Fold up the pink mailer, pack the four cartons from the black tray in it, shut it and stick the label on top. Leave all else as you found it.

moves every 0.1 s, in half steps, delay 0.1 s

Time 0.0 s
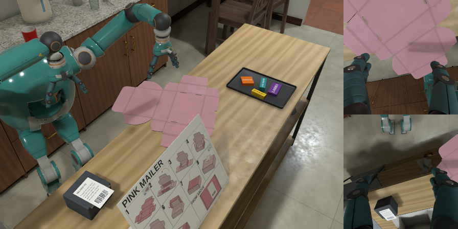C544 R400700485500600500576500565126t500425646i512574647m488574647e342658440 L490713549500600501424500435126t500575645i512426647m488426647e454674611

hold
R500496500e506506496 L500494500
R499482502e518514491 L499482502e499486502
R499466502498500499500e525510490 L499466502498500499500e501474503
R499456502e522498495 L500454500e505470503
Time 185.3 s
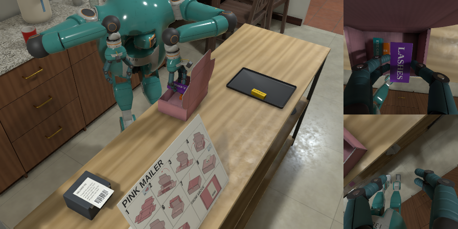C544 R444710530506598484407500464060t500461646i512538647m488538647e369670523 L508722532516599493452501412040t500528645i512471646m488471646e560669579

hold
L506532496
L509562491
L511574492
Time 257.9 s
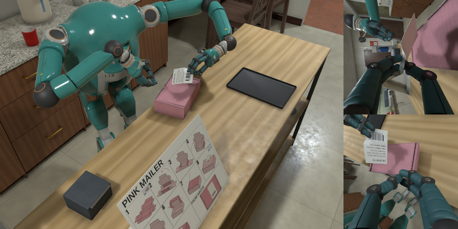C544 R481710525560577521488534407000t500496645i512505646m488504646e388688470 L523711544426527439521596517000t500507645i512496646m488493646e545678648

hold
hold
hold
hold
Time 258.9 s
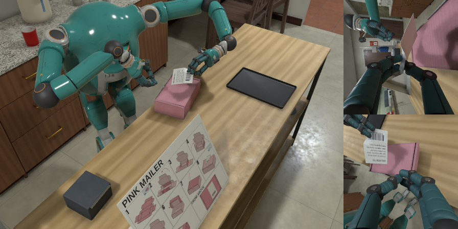C544 R481710524560577521488534407000t500496645i512505646m488504646e388688470 L523711543426527439521596517000t500507645i512496646m488494646e545678648

hold
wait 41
R510502507500500504500 L493516501
R518506513500502509500 L486532502t500495498i500504498m500504498
R523508516499502511500 L486536502500502500500t500498499i500502499m500501499
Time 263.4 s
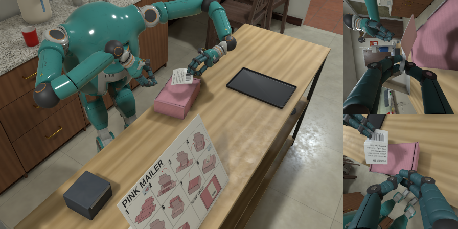C544 R481710525559578521488534407000t500496645i512505646m488504646e390688470 L522713543426527439521596517000t500507645i512496647m488494646e546678648

R524506514499502511500 L488532501t500501500i500499500m500499500
R521506515501502512500 L491526500t500502500i500498500m500498500
R520506514501502512500 L496522500t500503500i500497500m500497500
R522506513499504511500 L500518500t500502500i500498500m500498500
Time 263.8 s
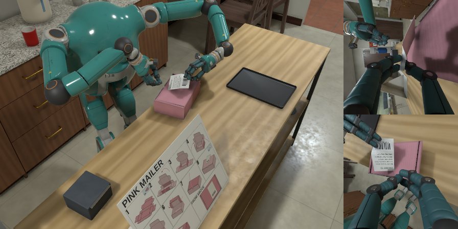C544 R486711528553582520484533407000t500496645i512505646m488504646e400686472 L520719544425527440521596517000t500508645i512495647m488493646e546682648

R522506513499504511500 L500516500m500499500
R521506515499502511500 L500516500498500495500m500501500
R521506515499502511500 L503516499495500488500m500501500
R521506515499502511500 L503516499493500479500
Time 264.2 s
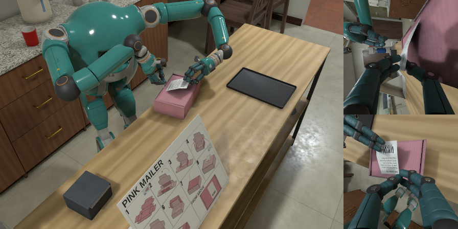C544 R491713532545587519478531407000t500496645i512505646m488504646e408684475 L519724544425528440523596517001t500510645i512493647m488491646e546684647

R521506515499502511500 L503516499489500472500
R521506515499502511500 L500514500488500470500
R521506515501502512500 L502516501487500467500t500501500
R521506515502502510500 L500516500487500467500
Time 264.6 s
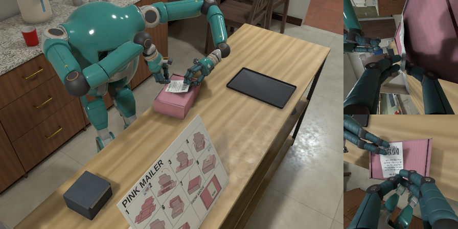C544 R496715535538591517474528408000t500496645i512505646m488504646e417682480 L520727543432537437541591510000t500509645i512493647m488491646e545681649

R521506512500502509500 L499514502488500470500t500503500
R512504508 L496512503488500470500
L495512502487500471500
L495508502491500482500t500503501
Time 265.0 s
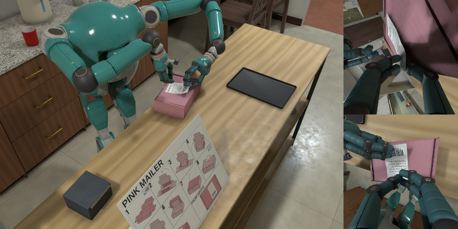C544 R499716538531593518471527408000t500496645i512505646m488504646e423681484 L520729543442547433562578502000t500509644i512493647m488492646e544676652

hold
Lt500503501
hold
hold
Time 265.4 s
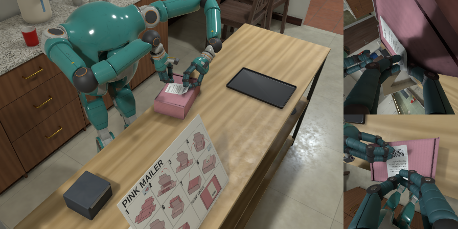C544 R499716538532593517471527408000t500496645i512505646m488504646e422681484 L519730544446550432569572498001t500510644i512493647m488492646e543674653

Lt500503501
R501500498
R502500496
hold
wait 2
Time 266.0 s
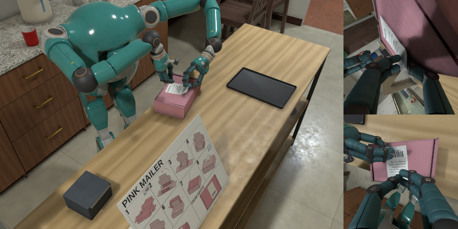C544 R499716537532593517471527408000t500496645i512505646m488504646e422681483 L519730544446550432569572498001t500510645i512493647m488492646e543674653

hold
hold
Lt500503502
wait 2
L500504500t500503501
hold
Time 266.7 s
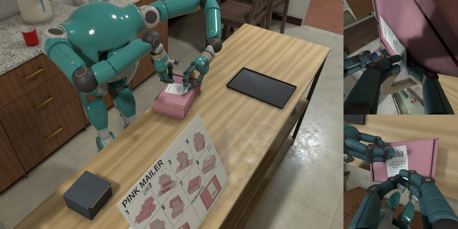C544 R499716537532593517471527408000t500496645i512505646m488504646e422681483 L519730544446549432569572498001t500510645i512493647m488492646e543674653

hold
hold
hold
Lt500503500
hold
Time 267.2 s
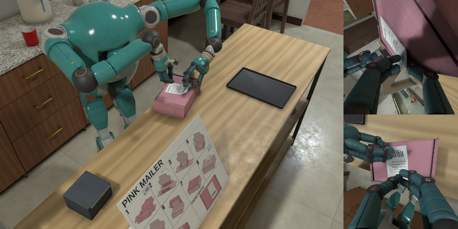C544 R499716537532593517471527408000t500496645i512505646m488504646e422681483 L519730544446550432569572498001t500510646i512493647m488492646e543674653

hold
Lt500502500
hold
hold
